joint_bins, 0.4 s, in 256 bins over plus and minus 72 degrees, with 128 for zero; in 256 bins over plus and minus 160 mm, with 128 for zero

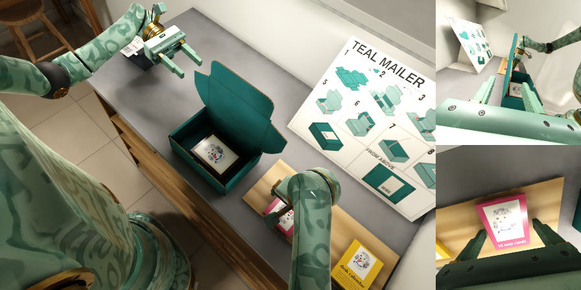R joints 31 43 -37 102 78 -107 69, 458 -292 28, 17 1 -99, -1 100 0, 99. L joints 31 19 -6 77 137 -108 136, 499 141 172, 3 -99 -14, -100 -3 0, 55. Torso joints 385. Base. Camera 180 -263 675, 36 31 -88, 71 -70 4

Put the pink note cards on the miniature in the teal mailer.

128 128 128 127 127 129 127 229 128 128 128 128 128 128 128 128 128 128 128 128
